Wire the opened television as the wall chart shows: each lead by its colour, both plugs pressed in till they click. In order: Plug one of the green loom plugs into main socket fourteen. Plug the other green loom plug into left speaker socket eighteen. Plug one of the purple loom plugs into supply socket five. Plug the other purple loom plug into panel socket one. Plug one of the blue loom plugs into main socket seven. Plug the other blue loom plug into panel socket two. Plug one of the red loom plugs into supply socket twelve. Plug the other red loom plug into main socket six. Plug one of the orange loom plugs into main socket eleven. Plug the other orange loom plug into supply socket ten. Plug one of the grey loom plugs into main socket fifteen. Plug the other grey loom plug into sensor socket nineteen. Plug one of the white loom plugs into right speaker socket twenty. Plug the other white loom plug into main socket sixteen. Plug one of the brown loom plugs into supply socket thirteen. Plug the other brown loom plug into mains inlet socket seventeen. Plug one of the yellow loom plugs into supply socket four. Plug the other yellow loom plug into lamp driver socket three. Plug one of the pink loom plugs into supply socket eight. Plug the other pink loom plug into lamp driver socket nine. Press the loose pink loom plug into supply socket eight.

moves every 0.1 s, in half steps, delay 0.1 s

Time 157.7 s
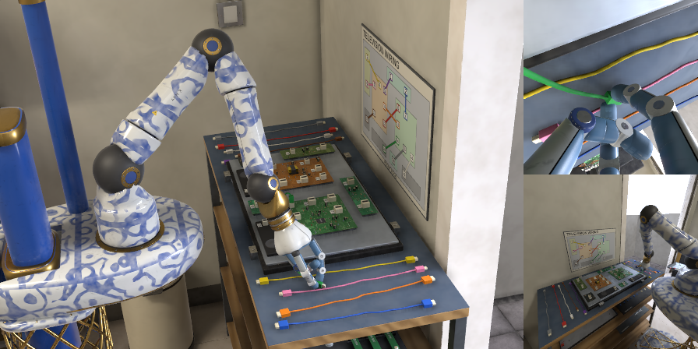C529 R509764586540588475575453453018t500529601i510503648m489503648e460640639

R500468500
R500480500
hold
hold
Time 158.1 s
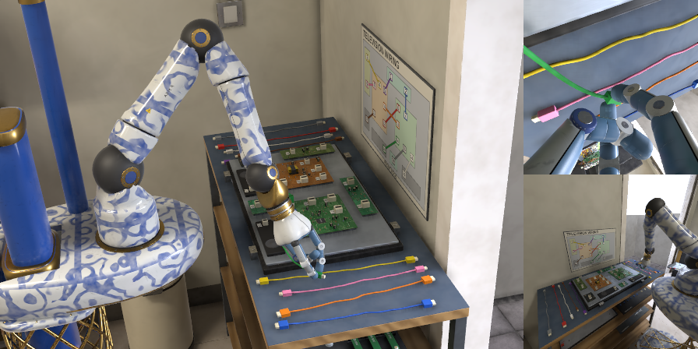C529 R509757586540588475575452453018t500529602i510503648m489503648e455634635

hold
R498490509500498506500
R494478519499496513500
R489460530500494521500e464432391
